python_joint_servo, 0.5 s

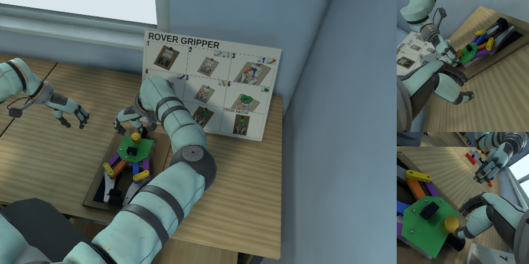R joints 88 20 -80 64 140 -72 -47, 475 92 71, -1 -1 -100, -44 90 -1, 36, tips 6 14 104, 17 63 105, 4 63 105. L joints 17 50 -4 135 96 -101 29, 380 218 106, 0 0 -100, -65 76 0, 24, tips 12 -21 104, 18 -58 105, 3 -57 105. Torso joints 243. Base. Camera 132 -392 785, 52 35 -78, 60 -80 4
right.servo_j([1.534, 0.347, -1.401, 1.115, 2.440, -1.253, -0.814])
right.gripper.move(0.036)
right.move_thumb(0.006, 0.014, 0.104)
right.move_index(0.017, 0.063, 0.105)
right.move_middle(0.004, 0.063, 0.105)
left.servo_j([0.290, 0.870, -0.078, 2.348, 1.672, -1.761, 0.508])
left.gripper.move(0.024)
left.move_thumb(0.012, -0.021, 0.104)
left.move_index(0.018, -0.058, 0.105)
left.move_middle(0.003, -0.057, 0.105)
torso.move(0.243)
base.move(0.000, 0.000, 0.000)

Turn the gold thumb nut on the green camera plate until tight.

right.servo_j([1.493, 0.487, -1.395, 1.259, 2.434, -1.252, -0.817])
right.gripper.move(0.034)
right.move_thumb(0.015, 0.017, 0.104)
right.move_index(0.018, 0.063, 0.105)
left.servo_j([0.290, 0.869, -0.078, 2.342, 1.672, -1.760, 0.503])
left.move_thumb(0.012, -0.022, 0.104)
left.move_middle(0.003, -0.058, 0.105)
